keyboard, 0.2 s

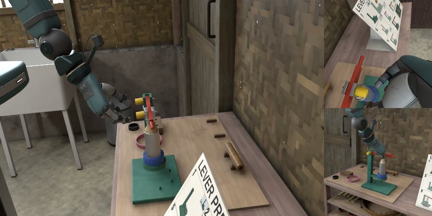R -113 333 713, 65 63 43, 5 53 -85, 20, tips 15 23 124, 15 71 125, 6 43 74. Base. Camera 584, -3 42 91, 100 7 0

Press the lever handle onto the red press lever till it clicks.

> a7 w2 B 5 0 0.0
